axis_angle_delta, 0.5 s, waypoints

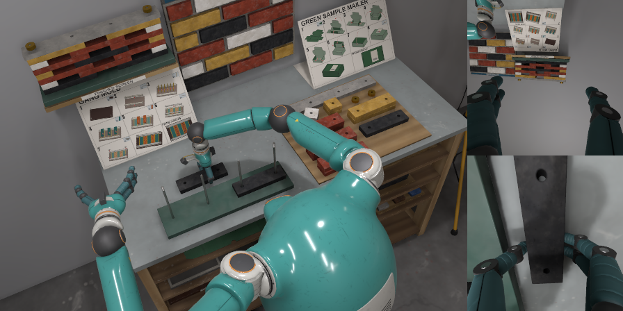R 569 -31 22, 1 -1 -100, 95 -31 1, 50, tips 0 -33 145, 12 34 147, -12 33 146. L 434 348 460, 88 -41 -24, 42 91 0, 126, tips 0 75 145, 12 -74 147, -12 -74 147. Base. Camera -426 519 1421, 54 -37 -76, -65 -75 -10

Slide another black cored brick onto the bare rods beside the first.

right position: 0.0 0.1 10.7; rotation: 0.53 -0.83 -0.19 0.1; gripper: 3.5; thumb: 0.0 3.5 -1.4; index: 0.0 -2.8 -0.8; middle: 0.0 -2.8 -0.8
left position: 0.0 0.0 0.0
base: 0.0 0.0 0.0
